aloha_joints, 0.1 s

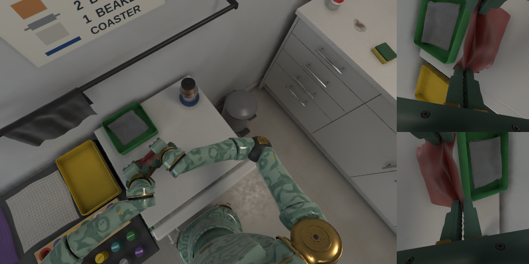R joints 64 23 -63 107 67 -107 2, 548 -51 1007, 59 15 -79, 79 12 61, 5. L joints 94 23 -99 109 73 -91 37, 531 41 1007, 61 -8 -79, -79 -12 -60, 3. Torso joints 354. Base. Camera 307 -72 1795, 25 -18 -95, -58 -82 0
[1.641, 0.405, -1.731, 1.903, 1.279, -1.594, 0.641, 0.03, 1.125, 0.399, -1.104, 1.868, 1.174, -1.859, 0.037, 0.04, 0.354, 0.000, 0.000, 0.000]

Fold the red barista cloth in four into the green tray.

[1.620, 0.447, -1.724, 1.908, 1.188, -1.505, 0.523, 0.00, 1.120, 0.368, -1.125, 1.864, 1.106, -1.906, 0.141, 0.06, 0.354, 0.000, 0.000, 0.000]
